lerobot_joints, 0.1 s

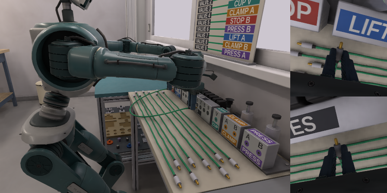R joints 85 21 -90 84 -96 87 -117, 508 -63 860, 4 0 -100, 0 -100 0, 12. L joints 83 46 -88 93 84 -85 48, 506 228 859, 5 -1 -100, 1 -100 1, 12. Torso joints 331. Base. Camera 140 -765 1184, 20 92 -34, 98 -22 0
{"right_j1.pos": 85.1, "right_j2.pos": 20.9, "right_j3.pos": -90.0, "right_j4.pos": 83.8, "right_j5.pos": -96.4, "right_j6.pos": 86.7, "right_j7.pos": -117.0, "right_grip.pos": 11, "left_j1.pos": 83.5, "left_j2.pos": 45.8, "left_j3.pos": -88.0, "left_j4.pos": 93.1, "left_j5.pos": 83.8, "left_j6.pos": -85.2, "left_j7.pos": 48.0, "left_grip.pos": 11, "t1.pos": 331.0, "forward.pos": 0.0, "left.pos": 0.0, "turn_left.pos": 0.0}

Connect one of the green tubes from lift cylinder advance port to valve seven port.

{"right_j1.pos": 84.9, "right_j2.pos": 19.9, "right_j3.pos": -90.1, "right_j4.pos": 80.9, "right_j5.pos": -96.5, "right_j6.pos": 86.4, "right_j7.pos": -118.8, "right_grip.pos": 0, "left_j1.pos": 83.2, "left_j2.pos": 44.4, "left_j3.pos": -87.8, "left_j4.pos": 90.2, "left_j5.pos": 83.6, "left_j6.pos": -85.0, "left_j7.pos": 46.5, "left_grip.pos": 0, "t1.pos": 333.5, "forward.pos": 0.0, "left.pos": 0.0, "turn_left.pos": 0.0}
